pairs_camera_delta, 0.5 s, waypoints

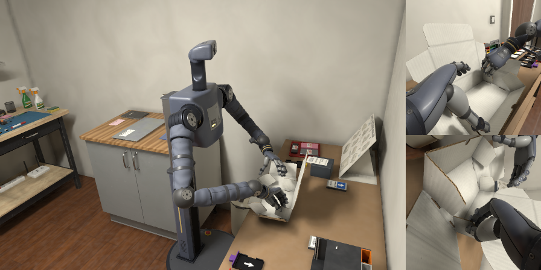R 369 346 1431, 63 77 12, 33 -40 85, 0, tips 19 39 124, 23 52 125, 5 50 124, -10 39 115, -27 49 109. L 352 208 1581, -20 95 -23, -55 8 83, 96, tips 15 24 116, 21 -117 117, 4 -118 118, -12 -119 114, -28 -115 94. Base. Camera 1789, -7 -91 -41

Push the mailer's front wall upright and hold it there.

R: position x=-1 y=+18 z=+5 rotation rx=+0.9 ry=-0.9 rz=+2.3 thumb thumb_x=-1 thumb_y=+27 thumb_z=-12 index index_x=-3 index_y=-14 index_z=-6 middle middle_x=+0 middle_y=-5 middle_z=-2 ring ring_x=-2 ring_y=+8 ring_z=+6 little little_x=+0 little_y=+1 little_z=+0 | L: position x=-4 y=-1 z=+11 rotation rx=-9.9 ry=-18.8 rz=+3.0 thumb thumb_x=+0 thumb_y=+0 thumb_z=+0 index index_x=+0 index_y=+0 index_z=+0 middle middle_x=+0 middle_y=+0 middle_z=-1 ring ring_x=+0 ring_y=+0 ring_z=+0 little little_x=+0 little_y=+0 little_z=+0 | base forward=+0 left=+0 turn_left=+0.0
